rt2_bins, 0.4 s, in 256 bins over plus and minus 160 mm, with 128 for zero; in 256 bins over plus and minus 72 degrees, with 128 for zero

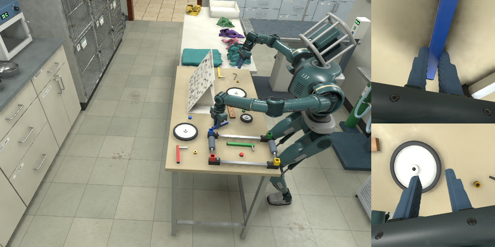R 438 -282 1014, 30 16 -94, 27 -96 -8, 33. L 593 166 836, 0 0 -100, -56 83 0, 15. Base. Camera 777 1360 1882, 0 -75 -66, -100 -4 4

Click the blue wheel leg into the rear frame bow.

0 122 183 139 115 117 182 168 128 128 128 128 128 128 255 128 128 128
